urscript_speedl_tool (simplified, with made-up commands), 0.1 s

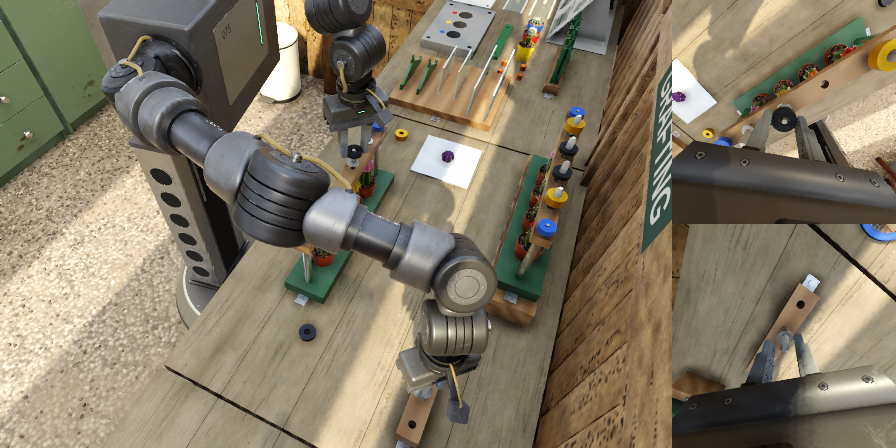R 147 755 270, 0 100 0, -95 0 -32, 28. L 33 626 696, 0 100 0, -95 0 -32, 33. Camera 847, 0 78 63, 100 0 0

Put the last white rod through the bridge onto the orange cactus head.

right: speedl(in_tool([0.001, 0.000, 0.027, 0.00, 0.00, 0.00]), a=5)
right: rq_move(190)
left: speedl(in_tool([-0.003, 0.003, 0.062, 0.00, 0.00, 0.00]), a=5)
left: rq_move(254)
